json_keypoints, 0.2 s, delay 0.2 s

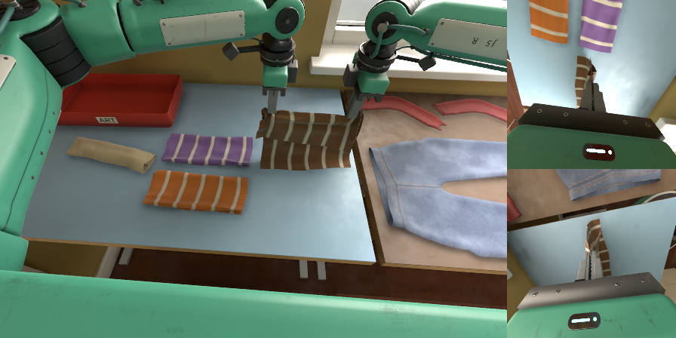R 598 -198 177, 0 0 -100, -100 1 0, 2. L 598 -7 181, -1 0 -100, 100 0 -1, 2. Base. Head 4 54. Camera 129 4 573, 58 4 -81, 7 -100 0
{"right": {"points": [598.4, -198.9, 296.7, 609.3, -198.5, 176.7, 587.2, -198.3, 176.7]}, "left": {"points": [598.4, -7.2, 301.0, 608.9, -7.3, 181.0, 586.7, -7.2, 181.1]}, "base": [0.0, 0.0, 0.000], "head": [0.071, 0.942]}

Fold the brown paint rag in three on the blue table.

{"right": {"points": [622.6, -199.5, 262.5, 634.3, -199.5, 142.6, 611.3, -199.3, 142.5]}, "left": {"points": [621.4, -6.9, 267.2, 632.7, -6.6, 147.2, 609.7, -6.5, 147.3]}}
